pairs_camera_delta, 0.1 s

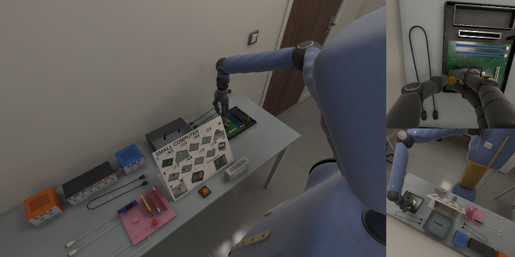R 182 -109 1428, 2 67 74, 59 59 -55, 9, tips 0 -17 177, 15 14 178, -15 15 177. Base. Camera 1065, -3 -67 -74

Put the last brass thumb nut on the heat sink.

position x=+1 y=+1 z=-1 rotation rx=+0.6 ry=+17.0 rz=+18.7 grip=-9 thumb thumb_x=+0 thumb_y=+10 thumb_z=-3 index index_x=+0 index_y=-4 index_z=-2 middle middle_x=+0 middle_y=-6 middle_z=-2 | base forward=+0 left=+0 turn_left=+0.0
